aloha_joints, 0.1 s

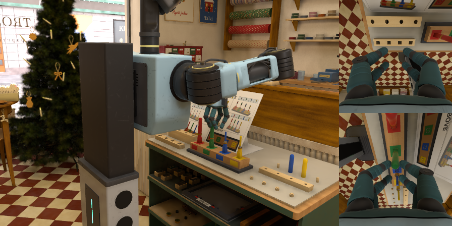R joints 101 14 -101 101 -81 81 -92, 397 21 157, 0 0 -100, 100 -6 0, 14, tips 19 -15 131, 19 15 131, -19 15 131, -19 -16 131. L joints 117 77 -111 128 -82 90 -40, 371 282 194, 0 -1 -100, 0 -100 1, 30, tips 18 23 131, 19 -23 131, -19 -23 131, -19 23 131. Torso joints 690. Base. Camera -482 -801 481, 59 77 -23, 79 -61 1
[2.046, 1.347, -1.939, 2.242, -1.430, 1.576, -0.691, 0.27, 0.018, 0.023, 0.131, 0.019, -0.023, 0.131, -0.019, -0.023, 0.131, -0.019, 0.023, 0.131, 1.759, 0.247, -1.755, 1.755, -1.415, 1.407, -1.603, 0.12, 0.019, -0.015, 0.131, 0.019, 0.015, 0.131, -0.019, 0.015, 0.131, -0.019, -0.016, 0.131, 0.690, 0.000, 0.000, 0.000]

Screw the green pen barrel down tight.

[2.046, 1.347, -1.939, 2.243, -1.429, 1.576, -0.691, 0.27, 0.018, 0.024, 0.131, 0.019, -0.023, 0.131, -0.019, -0.022, 0.131, -0.019, 0.023, 0.131, 1.760, 0.254, -1.754, 1.766, -1.418, 1.400, -1.564, 0.00, 0.019, -0.009, 0.129, 0.019, 0.006, 0.127, -0.019, 0.006, 0.127, -0.019, -0.008, 0.128, 0.690, 0.000, 0.000, 0.000]
